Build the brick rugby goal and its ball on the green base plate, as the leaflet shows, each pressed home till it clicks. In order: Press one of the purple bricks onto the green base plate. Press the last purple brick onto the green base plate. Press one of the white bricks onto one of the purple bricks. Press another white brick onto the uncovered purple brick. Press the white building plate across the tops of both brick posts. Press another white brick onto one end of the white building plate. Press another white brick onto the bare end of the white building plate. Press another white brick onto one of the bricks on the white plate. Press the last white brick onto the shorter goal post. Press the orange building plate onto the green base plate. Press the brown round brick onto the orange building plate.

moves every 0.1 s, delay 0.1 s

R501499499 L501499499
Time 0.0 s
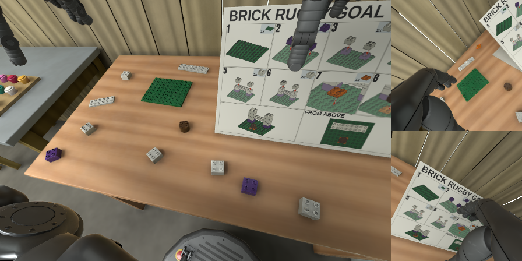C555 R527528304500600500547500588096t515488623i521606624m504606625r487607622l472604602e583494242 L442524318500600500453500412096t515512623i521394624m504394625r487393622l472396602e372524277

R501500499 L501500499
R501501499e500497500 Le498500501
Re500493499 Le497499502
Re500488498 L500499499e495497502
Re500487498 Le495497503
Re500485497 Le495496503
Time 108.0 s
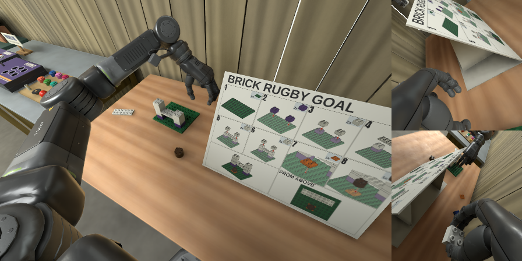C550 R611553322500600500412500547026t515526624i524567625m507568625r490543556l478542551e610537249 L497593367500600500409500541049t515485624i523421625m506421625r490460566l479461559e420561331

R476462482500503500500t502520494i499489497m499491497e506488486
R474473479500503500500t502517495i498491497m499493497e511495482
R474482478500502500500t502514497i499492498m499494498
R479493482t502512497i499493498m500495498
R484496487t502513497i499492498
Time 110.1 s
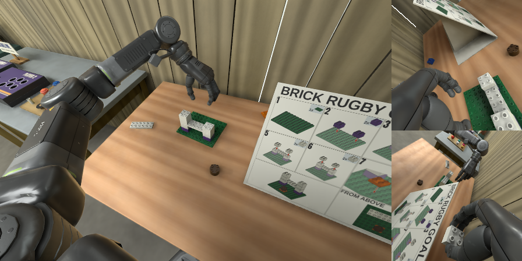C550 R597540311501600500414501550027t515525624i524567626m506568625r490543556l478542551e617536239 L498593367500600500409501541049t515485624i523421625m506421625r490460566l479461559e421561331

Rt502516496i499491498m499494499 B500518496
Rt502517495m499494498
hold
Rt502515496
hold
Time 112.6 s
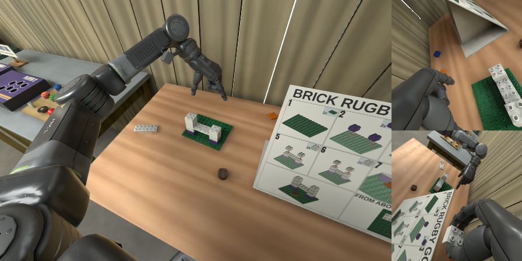C550 R589539310501600500420501560027t514526624i524567626m506568625r490543556l478542551e617536237 L507593373500600500405500532072t515512623i516394624m506457574r490460566l479461559e429560334

R465516489500520500500 L521498513501492500500
R465518489501520501500 L516499509501494500500
R465518490501521501500t502515496e507502484 L509498505
R465518490500521501500e504499489 L503499502500499500500
R464518489500521500500
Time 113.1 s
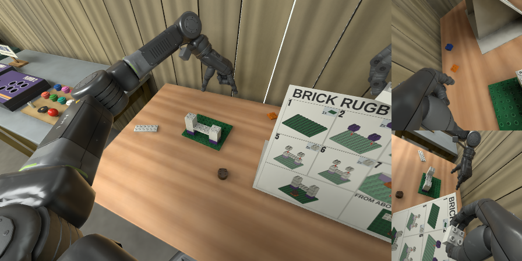C550 R572548305501600500446500584027t515526624i524567626m506568625r490543556l478542551e621539229 L514593378500600500403500523072t515512623i516394624m506457574r490460566l479461559e436560335

R464518489500521500500 L499499499
R465518490500521501500
R465518490500521501500
R465518492500521500500
R464519494500521500500
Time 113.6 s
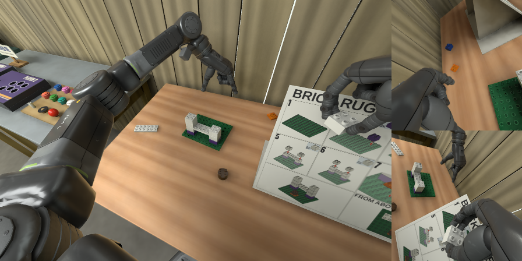C550 R554558301501600500480500598027t515526624i524567626m506568625r490543556l478542551e619536233 L514593378500600500403500523072t515512623i516394624m506457574r490460566l479461559e436560336

R465520499500521500500
R466520504501521501500
R468520511501521501500t503515496i498490497
R470520515500520500500e468492540
R473520520500521500500e465493539
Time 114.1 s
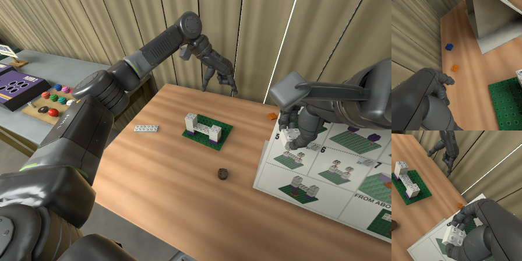C550 R537569305500600500516500599027t515526624i524567626m506568625r490543556l478542551e606531251 L514593378500600500403500523072t515512623i516394624m506457574r490460566l479461559e437560336

R476519524500521500500t502517496i499489497m500493498e464496536
R478519526500520500500t502518495
R479518527501519500500t502519495m500493498
R480518527501515500500t502518495
R480518528501511500500
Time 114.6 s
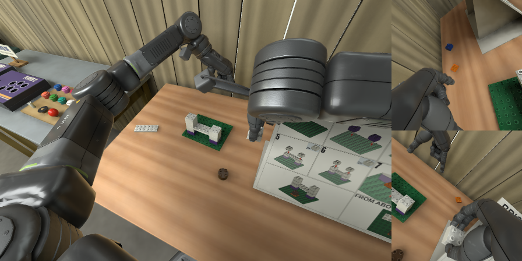C550 R527578317501600500545500589027t516526624i524567626m506568625r490543556l478542551e592530265 L514593378500600500403500523072t515512623i516394624m506457574r490460566l479461559e437560335

R479518528t501516496
R479518527
R479518527e474510514
R480518527i499490497m500494498e473510513
R480518527t502515496i499491497e473512512
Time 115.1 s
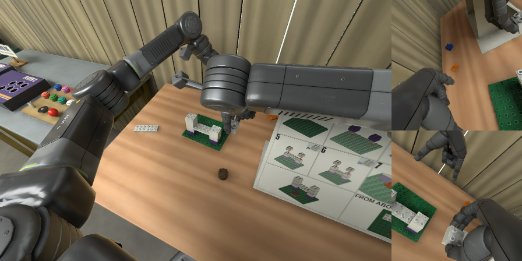C550 R515589333501600500551500586027t515526624i524567625m506568625r490543556l478542551e574537277 L514593378500600500403500523072t515512623i516394624m506457574r490460566l479461559e437560335

R481519525e473514511
R485518520e478519509
R489517515t502518495i498490497e484523507
R493515509t502519494i498489497m499492497e489521505
R497512503t502520494
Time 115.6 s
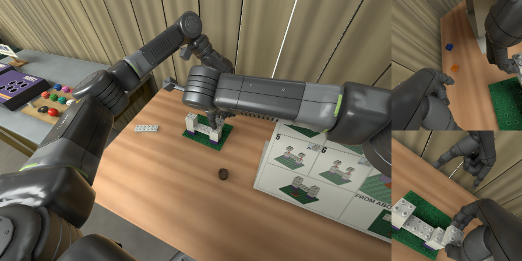C550 R509598343501600500551500586027t515526624i524567625m507568625r490543556l478542551e565544280 L514593378500600500403500523072t515512623i516394624m506457574r490460566l479461559e437559335

R499507500
Rt502522494i498487497m500491497
hold
hold
Rt502520494i499488496m499492497
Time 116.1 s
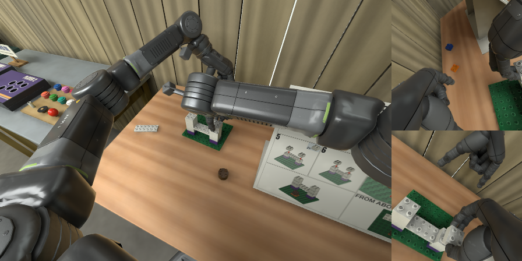C550 R508601344501600500551499586026t515526624i523567626m507568625r490543556l478542551e563547281 L514593378500600500403500523072t515512623i516394624m506457574r490460566l479461559e437560335

R501499499500501501500t502516496i499490497m499494498
R500500500501501502500t502514496i499491497m499495498
R500501500502501502500
R500501500502501501500
R500501500501501501500t502518495i499490497m500494498
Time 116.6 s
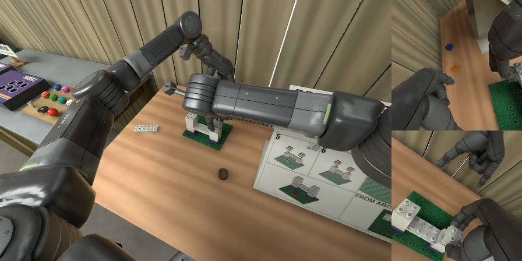C550 R508601344498600502553499585027t515525624i523567625m506568625r490543556l478542551e564548281 L514593378500600500403500523072t515512623i516394624m506457574r490460566l479461559e437560335

R500502499t502524493i499487496m500491497
R500502499t502526492i499486496m500490497
Rt502525492
R500501499t502524493i498487496
R500502498t503522494m500491497
